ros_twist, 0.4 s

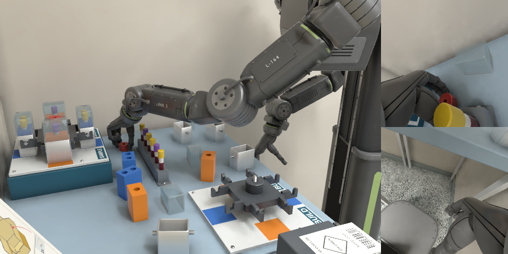R 119 -129 719, -39 22 -90, 92 1 -39, 81, tips 13 -10 103, 18 89 104, 3 90 105, -11 90 102, -24 88 86. L 598 -54 834, 0 0 -100, -81 59 0, 33, tips 13 -16 104, 20 -62 105, 5 -61 106, -8 -34 55, -18 -33 50. Base. Camera 383 956 1287, 1 -93 -36, -100 -1 0

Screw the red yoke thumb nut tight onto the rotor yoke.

right_twist: {linear: {x: 0.000, y: 0.000, z: 0.000}, angular: {x: 0.00, y: 0.00, z: 0.00}}
right_gripper: {position: 0.081}
right_thumb: {thumb_x: 0.000, thumb_y: 0.000, thumb_z: 0.000}
right_index: {index_x: 0.000, index_y: 0.000, index_z: 0.000}
right_middle: {middle_x: 0.000, middle_y: 0.000, middle_z: 0.000}
right_ring: {ring_x: 0.000, ring_y: 0.000, ring_z: 0.000}
right_little: {little_x: 0.000, little_y: 0.000, little_z: 0.000}
left_twist: {linear: {x: 0.000, y: 0.001, z: -0.002}, angular: {x: 0.00, y: 0.00, z: 0.00}}
left_gripper: {position: 0.027}
left_thumb: {thumb_x: 0.000, thumb_y: 0.003, thumb_z: 0.000}
left_index: {index_x: 0.000, index_y: 0.017, index_z: 0.000}
left_middle: {middle_x: 0.000, middle_y: 0.003, middle_z: -0.001}
left_ring: {ring_x: 0.000, ring_y: 0.000, ring_z: 0.000}
left_little: {little_x: 0.000, little_y: 0.000, little_z: 0.000}
cmd_vel: {linear: {x: 0.000, y: 0.000}, angular: {z: 0.000}}
